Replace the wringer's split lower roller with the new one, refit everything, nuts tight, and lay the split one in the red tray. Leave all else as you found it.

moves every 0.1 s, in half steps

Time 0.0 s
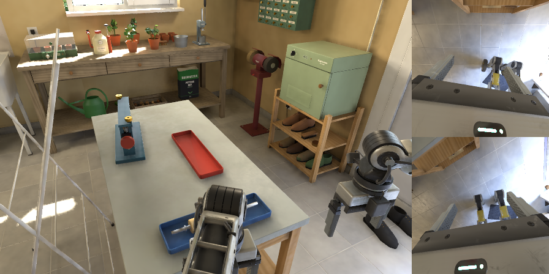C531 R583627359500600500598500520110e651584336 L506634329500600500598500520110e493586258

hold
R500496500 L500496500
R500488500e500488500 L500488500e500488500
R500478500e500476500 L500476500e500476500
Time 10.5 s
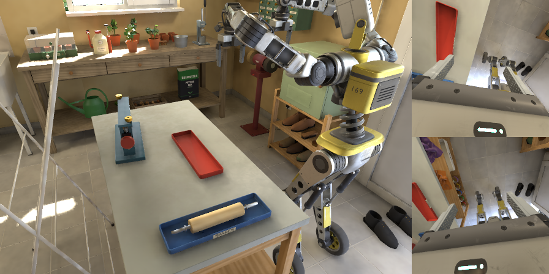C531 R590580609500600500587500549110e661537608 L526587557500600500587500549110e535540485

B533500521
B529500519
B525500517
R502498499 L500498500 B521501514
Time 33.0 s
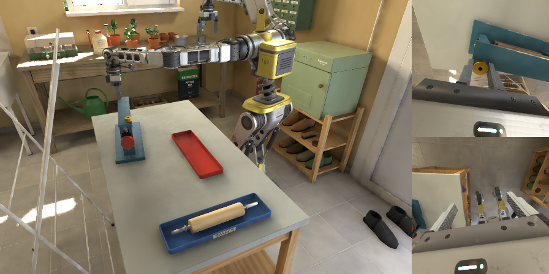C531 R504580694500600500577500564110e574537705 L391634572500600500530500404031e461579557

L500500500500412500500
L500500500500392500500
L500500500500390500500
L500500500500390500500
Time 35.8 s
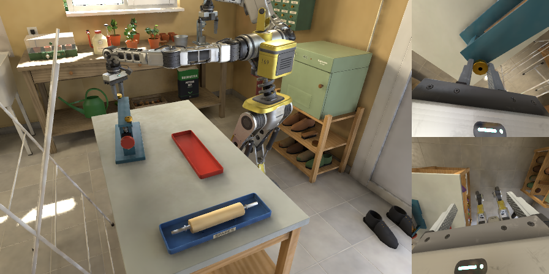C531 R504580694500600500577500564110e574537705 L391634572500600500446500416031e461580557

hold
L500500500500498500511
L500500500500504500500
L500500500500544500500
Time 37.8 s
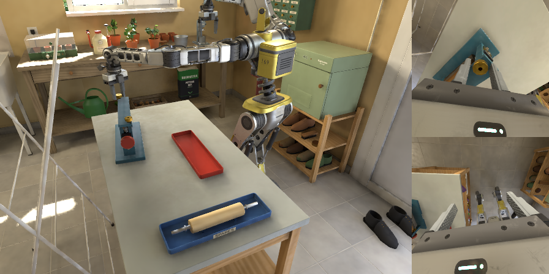C531 R504580694500600500577500564110e574537705 L391634572500600500571500571042e461579557

L500500500500610500500
L500500500500610500500
L500500500500610500500
L500502500498610501500
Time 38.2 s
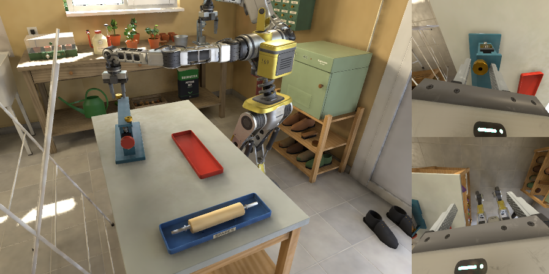C531 R504580694500600500577500564110e574537705 L391634572500600500600500495042e461580557

L500502500500612500500e500496497
L500500500500612500500
L500498500500610500500
L500500500500610500500
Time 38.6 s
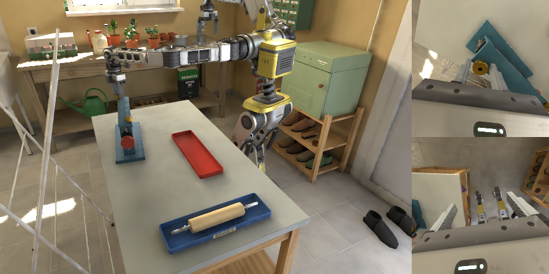C531 R504580694500600500577500564110e574536706 L391634572500600500563500422042e461579557

L500500500500602500460
L500500500500566500460
L500500500500518500469
L500500500500460500500
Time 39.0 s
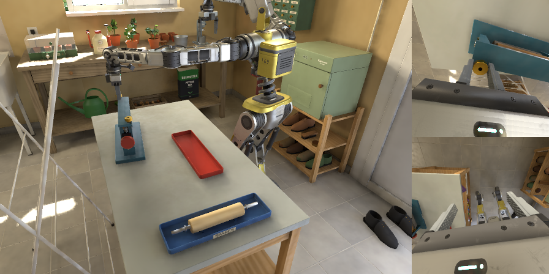C531 R504580694500600500577500564110e574536706 L391634572500600500534500406031e461580557

L500500500500414500500
L500500500500392500500
Re500502500 L500500500500390500500e502494499
L500500500500390500500
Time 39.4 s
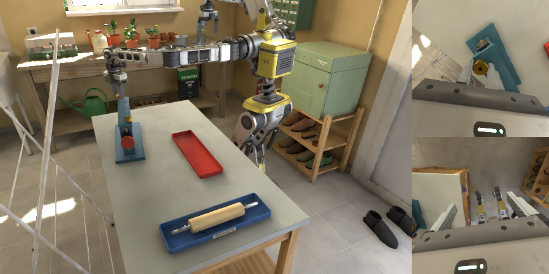C531 R504580694500600500577500564110e574536706 L391634572500600500591500458031e461579557

L500500500500388500500
L500500500500388500500
L500500500500390500500
L500500500500390500500
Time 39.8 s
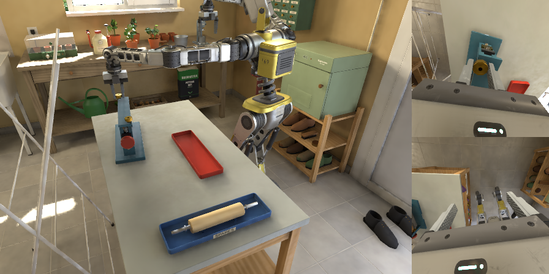C531 R504580694500600500577500564110e574536706 L391634572500600500592500539031e461580557

L500500500500390500500
L500500500500390500500
L500500500500388500500
Re502500499 L500500500500388500500e500494500
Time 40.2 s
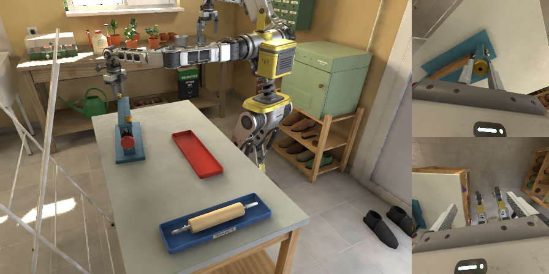C531 R504580694500600500577500564110e574536706 L391634572500600500532500595031e461580557

L500500500500390500500
L500500500500390500500
L500500500500390500500
L500500500500390500500
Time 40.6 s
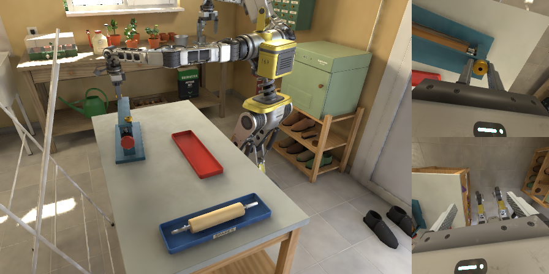C531 R504580694500600500577500564110e574536705 L391634572500600500452500588031e461579557

L500500500500388500500
L500500500500388500500
L500500500500390500500
L500500500500390500500
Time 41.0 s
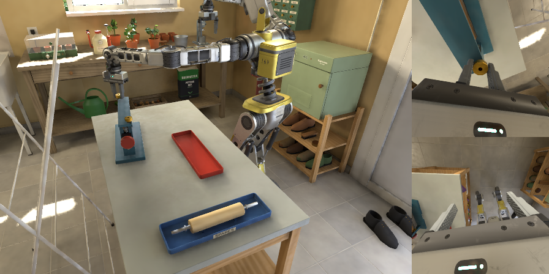C531 R504580694500600500577500564110e574536705 L391634572500600500403500522031e461580557

Re500502500 L500500500500390500500e500494500
L500500500500390500500
L500500500500388500500
L500500500500388500500
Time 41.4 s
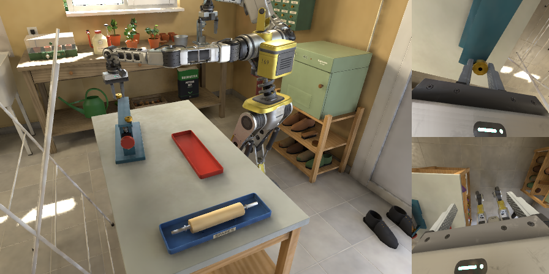C531 R504580694500600500577500564110e574537705 L391634572500600500418500442031e461579557

L500500500500396500500
L500500500500436500500
L500500500500478500500
hold
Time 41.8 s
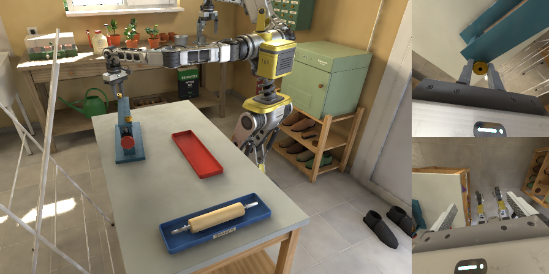C531 R504580694500600500577500564110e574537705 L391634572500600500446500416031e461580557

hold
L500500500500498500511
L500500500500504500500
L500500500500544500500
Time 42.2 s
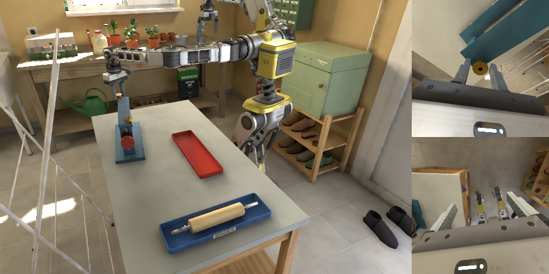C531 R504580694500600500577500564110e574537705 L391634572500600500442500418042e461580557

L500500500500588500500
L500500500500606500500
L500500500500610500500
Re500500500 L500500500500610500500e500494500
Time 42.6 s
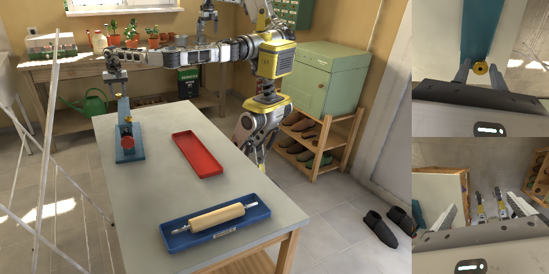C531 R504580694500600500577500564110e574537705 L391634572500600500401500484042e461580557

L500500500500610500500
L500500500500610500500
L500502500500612500500
L500500500500612500500
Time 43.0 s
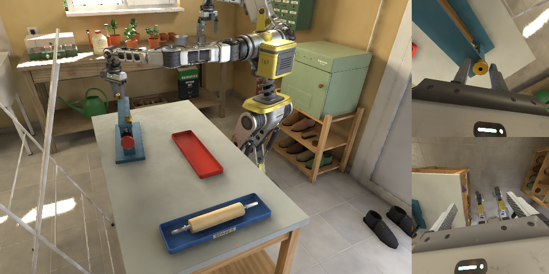C531 R504580694500600500577500564110e574537705 L391634573500600500422500563042e461579557

L500498500500610500500
L500500500499610498500
L500500500499610498500
L500500500500610500500
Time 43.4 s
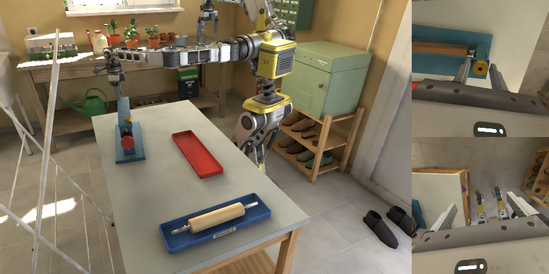C531 R504580694500600500577500564110e574537705 L391634573500600500495500600042e461580557

Re500500500 L500500500500610500500e500494497
L500500500500610500500
L498500501500612500500
L500502500500612500500
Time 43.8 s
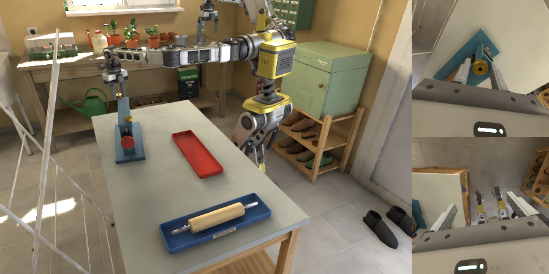C531 R504580694500600500577500564110e574537705 L391634572500600500571500571042e461579557

L500500500500610500500
L500498500500610500500
L500500500500610500500
L500500500500610500500
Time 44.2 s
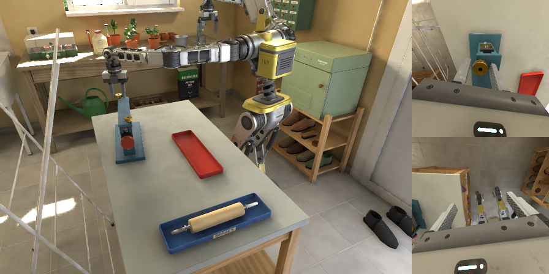C531 R504580694500600500577500564110e574537705 L391634573500600500600500495042e461580557

L500500500500610500500
Re500500500 L500500500500610500500e500494500
L500500500500610500500
L500500500500612500500
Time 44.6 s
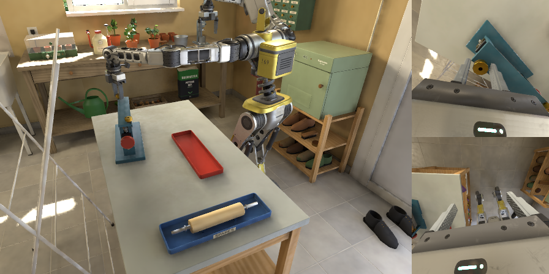C531 R504580694500600500577500564110e574537705 L391634573500600500563500423042e461579557

L500502500500604500460
L500500500500566500460
L500498500500518500467
L500498500500460500500
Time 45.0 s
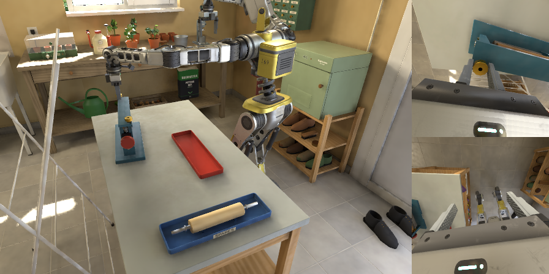C531 R504580694500600500577500564110e574537705 L391634572500600500533500406031e461579557

L500498500500414500500
L500498500500394500500
L500498500500390500500
L500498500500390500500
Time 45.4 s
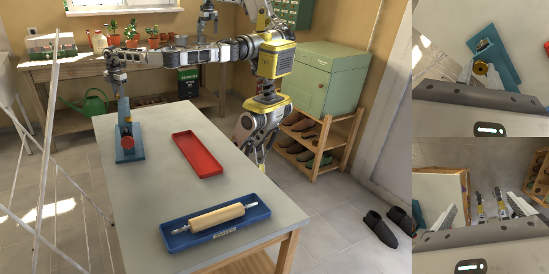C531 R504580694500600500577500564110e574537705 L391634572500600500590500457031e461580557

Re500500500 L500498500500390500500e502494499
L500498500500390500500
L500498500500390500500
L500498500500390500500
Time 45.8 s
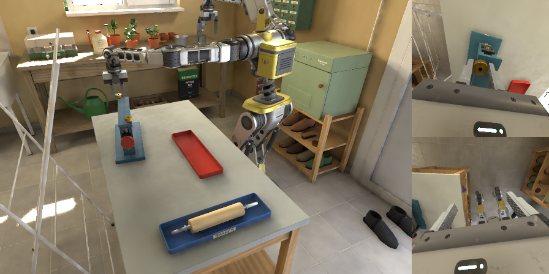C531 R504580694500600500577500564110e574537705 L391634572500600500593500538031e461579557

L500498500500390500500
L500498500500390500500
L500498500500390500500
L500498500500390500500
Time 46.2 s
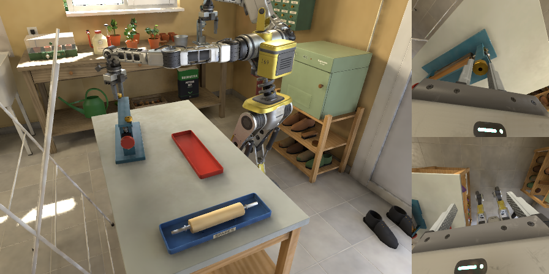C531 R504580694500600500577500564110e574537705 L391634572500600500534500594031e461580557

Re500500500 L500498500500390500500e498494501
L500498500500390500500
L500498500500390500500
L500498500500390500500
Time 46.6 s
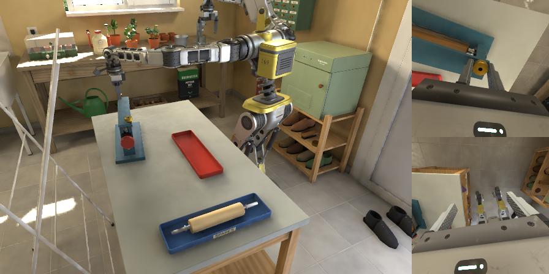C531 R504580694500600500577500564110e574537705 L391634572500600500454500589031e461579557

L500496500500390500500
L500496500500390500500
L500494500500390500500
L500494500500390500500
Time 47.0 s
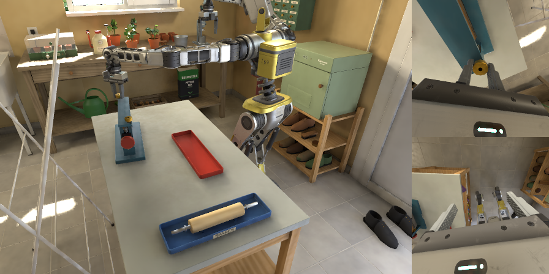C531 R504580694500600500577500564110e574537705 L391634572500600500403500525031e461580557

L500492500500390500500
Re500500500 L500492500500390500500e498492501
L500498500500398500500
L500498500500436500500
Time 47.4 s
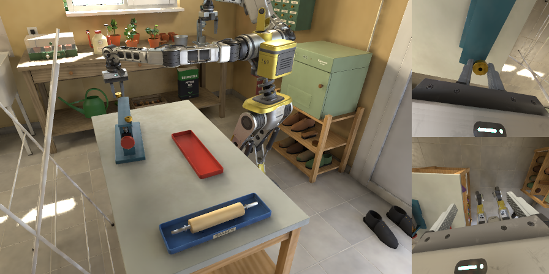C531 R504580694500600500577500564110e574537705 L391633572500600500413500451031e461579557

L503500500500478500500
hold
L500500500500500500500
hold
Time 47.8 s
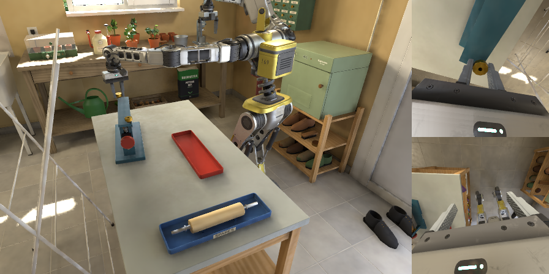C531 R504580694500600500577500564110e574537705 L391633572500600500415500448031e461579557

hold
L500486500500502500500
L502474503500506500500
L508468519500516500500
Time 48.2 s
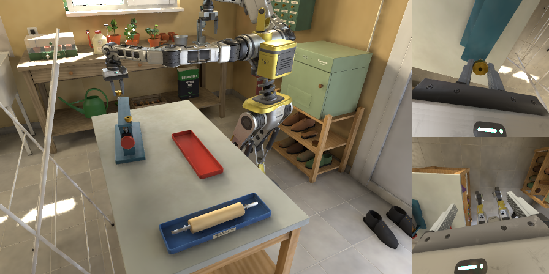C531 R504580694500600500577500564110e574537705 L391629573500600500413500451031e461578557

L515474538500526500500
L522496558500540500500
L527522569500550500500
L527538569500556500500
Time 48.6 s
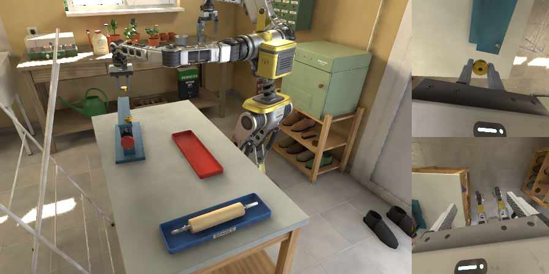C531 R504580694500600500577500564110e574537705 L396630586500600499402500481031e462578556

L526546565502558499500
L524548559502558499500
L521550554500560500500
L517552549500560500500
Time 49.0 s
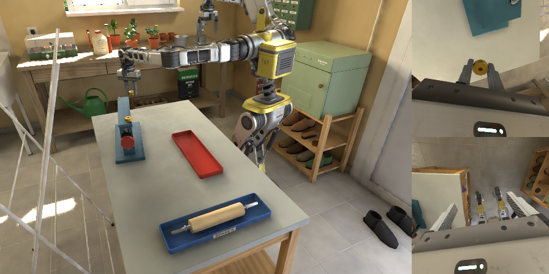C531 R504580694500600500577500564110e574537705 L401641599500600500404500527031e461581558

L518554546500558500500e490504517
L517558542500558500500
L514560541502558499500
L515568538502558499500
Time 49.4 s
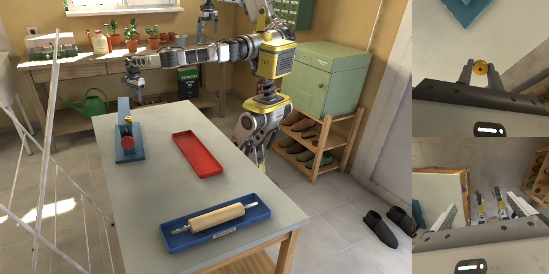C531 R504580694500600500577500564110e574537705 L405655608500600500424500565031e459583563

L515574536500558500500
L512580531500556500500
L507582524500552500500
L505570514500538500500
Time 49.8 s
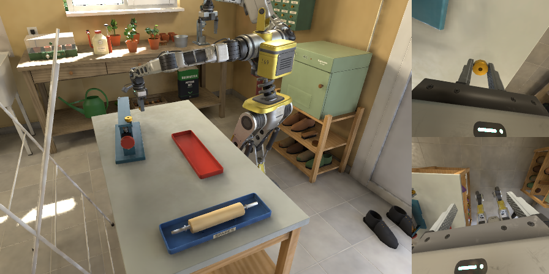C531 R504580694500600500577500564110e574537705 L407672615501600499457501590031e457589570

L503552505501524502500
L501534502
L500522500500502500500
hold
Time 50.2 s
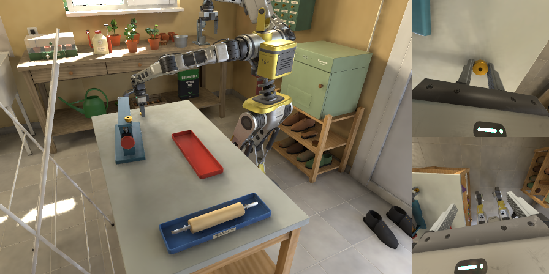C531 R504580694500600500577500564110e574537705 L407680615500600500463500593031e457593573

L500502500
hold
hold
L500500500500500500515
hold
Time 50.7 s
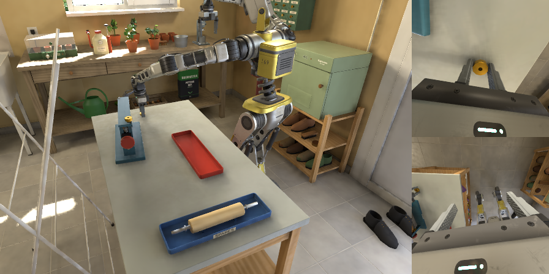C531 R504580694500600500577500564110e574537705 L407680615500600500463500593046e457593573

hold
hold
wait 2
L500484500
L500466500
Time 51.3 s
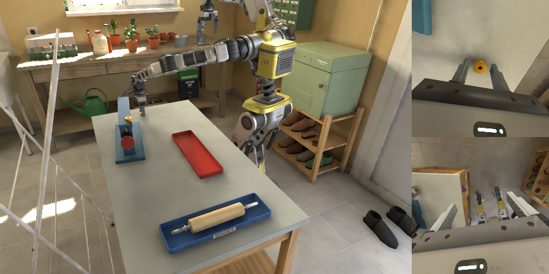C531 R504580694500600500577500564110e574537705 L407677615500600500463500593046e457592573

L502440496e499468478
L502416489
L502404474
L503404459500502500500
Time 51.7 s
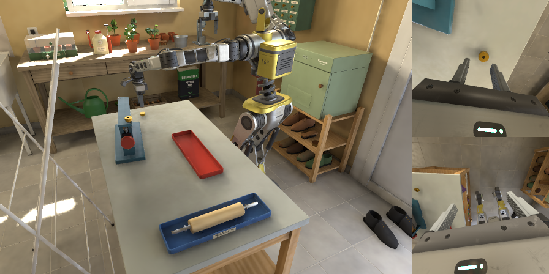C531 R504580694500600500577500564110e574537705 L407659611500600500463500593046e458585565

L506410442500508500500
L508418431499516498500
L508428421499528498500
L509436415500540500500
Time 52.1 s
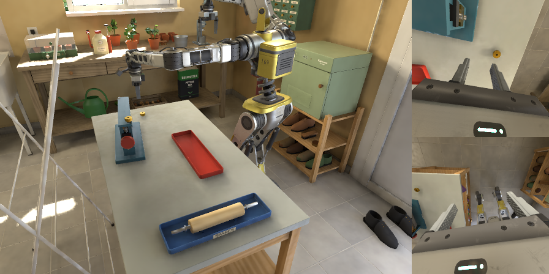C531 R504580694500600500577500564110e574537705 L409641595500600500479500598046e464581551

L509444408500548500500
L509450405499552498500
L508456404499556498500
L508460401500560500500
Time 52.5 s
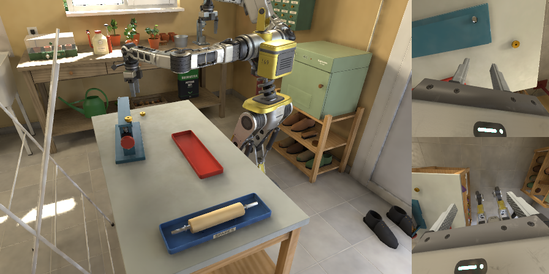C531 R504580694500600500577500564110e574537705 L411630574500600500520500598046e473580540

L511466397500562500500
L511470397500564500500e533506464
L509474395499564498500e533508474
L509478395497564500500e530504476
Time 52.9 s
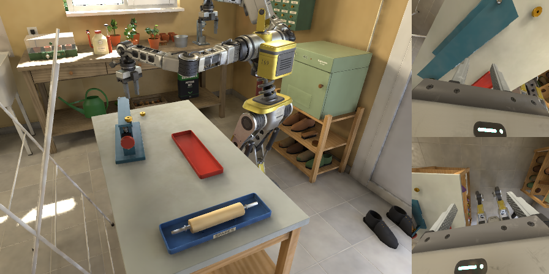C531 R504580694500600500577500564110e574537705 L414624551500600500563500578046e481581531

L509482395498562501500e531502478
L511488394500560500500e526504482
L510494393500556500500
L510498393498552501500
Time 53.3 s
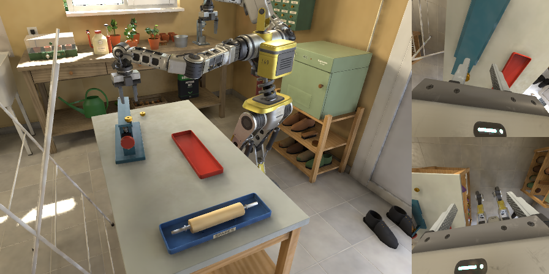C531 R504580694500600500577500564110e574537705 L416622527500600501590500544046e486581527

L509506398498546501500
L508516411500538500500
L506522439499524498500
L502524469497514500500
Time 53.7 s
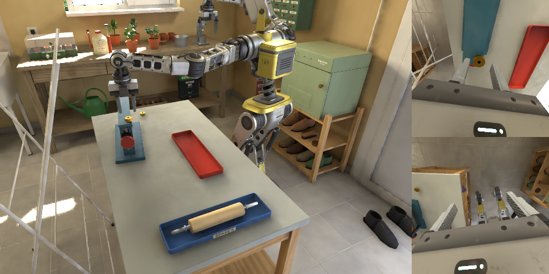C531 R504580693500600500577500564110e574537705 L418625511500600501598499522046e487580527

L499514488
hold
hold
hold
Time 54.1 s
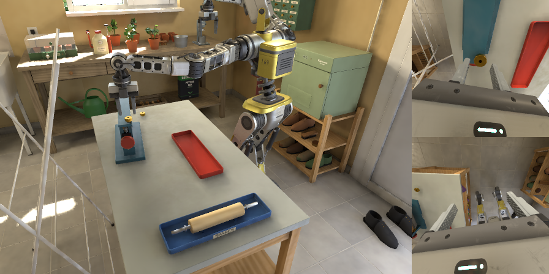C531 R504580694500600500577500564110e574537705 L418626510500600500598500520046e487580527

L501510502
L501520502
L500530500
L500534500
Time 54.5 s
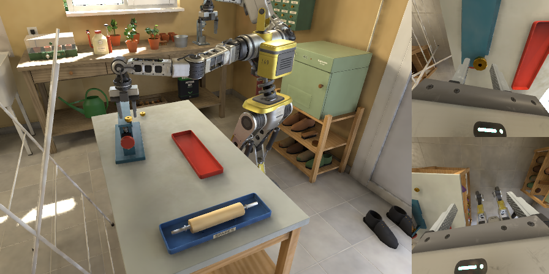C531 R504580694500600500577500564110e574537705 L418631510500600500598500520046e488581526

L500528500
L500520500
hold
hold
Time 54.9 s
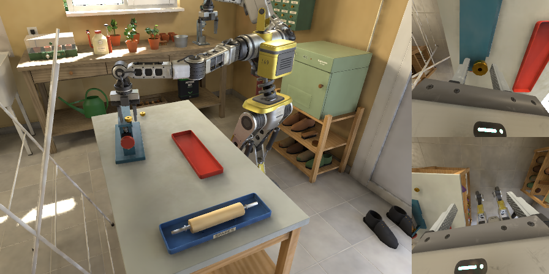C531 R504580694500600500577500564110e574537705 L418635510500600500598500520046e488582526

hold
L500500500500500500460
L500500500500500500460
L500500500500500500460
L500500500500500500490
L500500500500500500490
L500500500500500500490
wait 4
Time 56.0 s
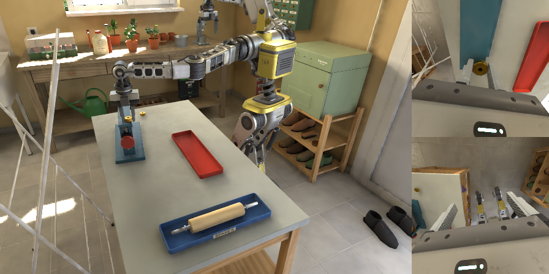C531 R504580694500600500577500564110e574537705 L418635510500600500598500520031e488582526

L500500500500456500500
L500500500500410500500
L500500500500394500500
L500500500500394500500
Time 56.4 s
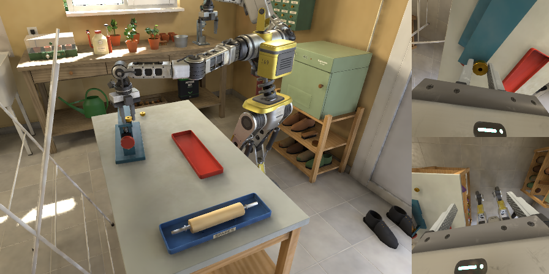C531 R504580694500600500577500564110e574537705 L418635510500600500574500567031e488582526

L500500500500394500500e501508502
L501500502500394500500
L501500502500392500500
L501500502500392500500
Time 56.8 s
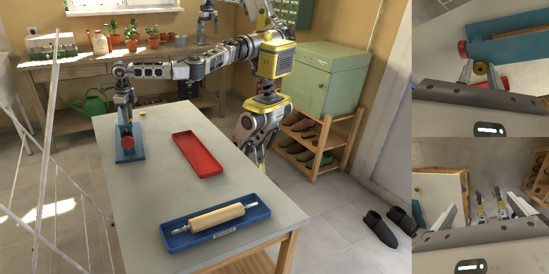C531 R504580693500600500577500564110e574537705 L417635510500600500503500600031e488583527

L501500502500394500500
L501500502500394500500
L501500502500394500500
L502500503500394500500
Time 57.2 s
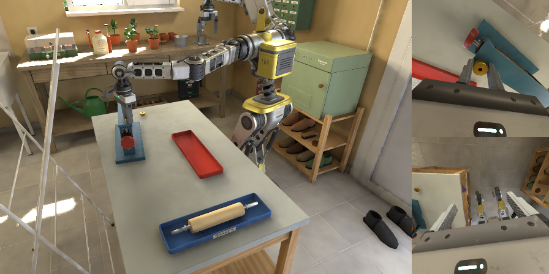C531 R504580693500600500577500564110e574537705 L418635510500600500430500571031e488583527

L502500503500394500500e499506498
L502500503500392500500
L501500504500392500500
L501500504500394500500
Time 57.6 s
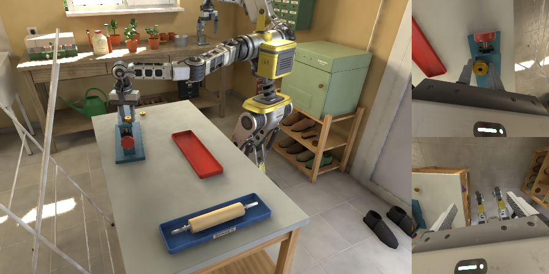C531 R504580693500600500577500564110e574537705 L418635510500600500400500498031e488584526

L501500504500394500500
L500500503500394500500e498506501
L500500503500394500500
L498500504500394500500
